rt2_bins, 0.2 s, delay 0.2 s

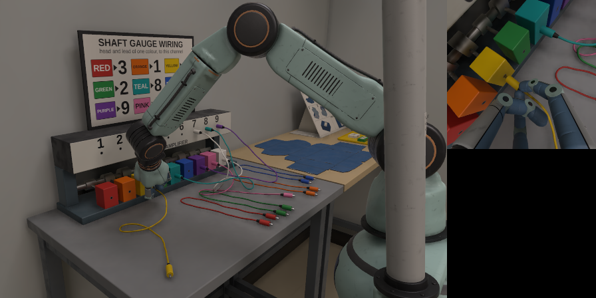R 591 136 904, 48 -45 -75, -87 -17 -45, 14, tips 0 28 101, 7 0 141, -9 1 142. Base. Camera -174 737 1295, 62 -74 -27, -77 -64 1

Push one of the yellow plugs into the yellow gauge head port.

0 131 128 129 128 128 128 255 128 128 128 128 128 128 128 128 128 128 128 128
